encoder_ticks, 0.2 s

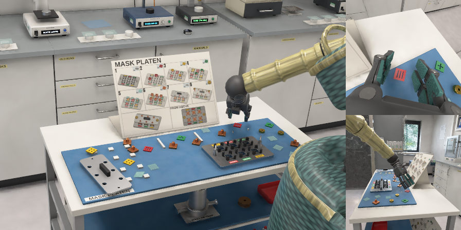R joints 125 33 39 102 -107 -69 -66, 862 -312 63, 44 -47 -77, -73 -69 -1, 54. Torso joints 572. Camera -551 823 963, 77 -45 -46, -48 -88 6
3476,2427,2491,3204,835,1268,1300,54,572

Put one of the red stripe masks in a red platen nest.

3469,2425,2484,3209,826,1275,1315,39,572
